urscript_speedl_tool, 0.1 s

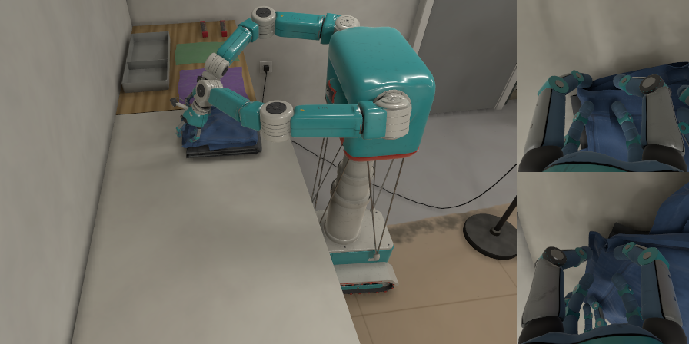R -244 862 1221, -46 88 -15, 82 34 -46, 38, tips 0 -26 123, 26 0 123, 0 26 123, -26 0 123. L -258 863 1104, -47 88 6, -55 -35 76, 38, tips 0 26 123, 26 0 123, 0 -26 123, -25 0 123. Base. Camera 946, 0 69 72, 100 0 0

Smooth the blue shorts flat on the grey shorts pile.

speedl(in_tool([0.006, 0.004, 0.035, 0.00, 0.00, 0.00]), a=5) # right
rq_move(177) # right
set_thumb([0.000, 0.000, 0.000]) # right
set_index([0.000, 0.000, 0.000]) # right
set_middle([0.000, 0.000, 0.000]) # right
set_ring([0.000, 0.000, 0.000]) # right
speedl(in_tool([-0.014, -0.016, 0.047, 0.00, 0.00, 0.00]), a=5) # left
rq_move(177) # left
set_thumb([0.000, 0.000, 0.000]) # left
set_index([0.000, 0.000, 0.000]) # left
set_middle([0.000, 0.000, 0.000]) # left
set_ring([0.000, 0.000, 0.000]) # left
set_base([0.000, 0.000, 0.00])
